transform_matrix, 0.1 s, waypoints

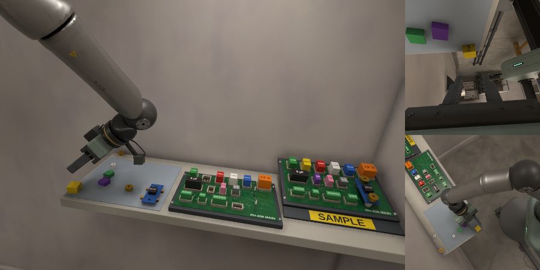R 428 128 85, -59 48 -65, -66 -75 4, 37. Base. Camera 323 -486 401, 61 70 -37, 77 -63 6
matrix: 0.469 -0.657 -0.590 0.428 -0.450 -0.753 0.480 0.128 -0.760 0.040 -0.649 0.085; gripper: 0.037
base: 0.000 0.000 0.000

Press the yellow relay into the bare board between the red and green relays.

matrix: 0.484 -0.635 -0.602 0.422 -0.406 -0.773 0.488 0.134 -0.775 0.008 -0.632 0.075
